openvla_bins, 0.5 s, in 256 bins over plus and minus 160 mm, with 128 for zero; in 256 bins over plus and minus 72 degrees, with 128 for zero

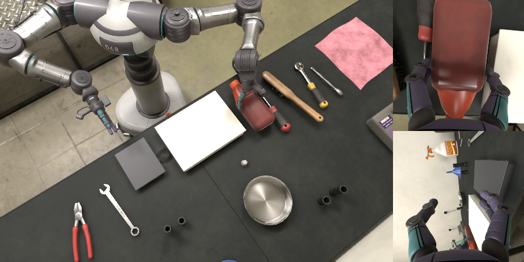R -262 -8 898, 56 83 -9, -11 18 98, 60, tips 0 -36 96, 8 35 97, -8 35 97. L 184 -103 999, 21 62 76, -83 52 -19, 77, tips 0 45 96, 8 -43 98, -8 -43 97. Camera 965, 0 -35 -94

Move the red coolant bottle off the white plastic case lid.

128 128 128 128 128 128 183 128 128 128 128 128 128 128 128 128 128 133 142 128 128 128 189 128 134 130 128 124 130 128 125 129
